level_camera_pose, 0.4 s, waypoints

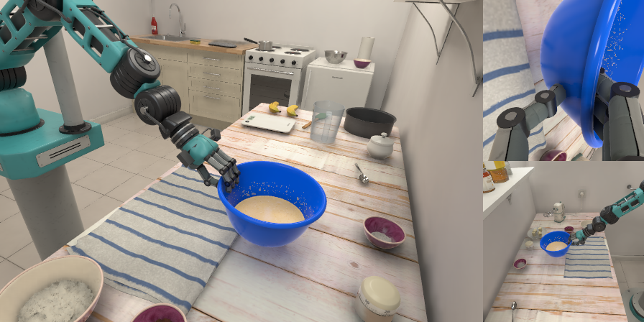R -15 341 504, 68 67 -30, 61 -74 -28, 0, tips 0 -4 120, 19 11 123, 0 9 122, -19 11 123. Camera 461, 2 48 87, 100 -5 0
R496585376568567470561426472000t500500500i500500500m500500500r500500500

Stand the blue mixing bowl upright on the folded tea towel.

R461585389568566468560425472000t500525483i500484493m500485493r500482491
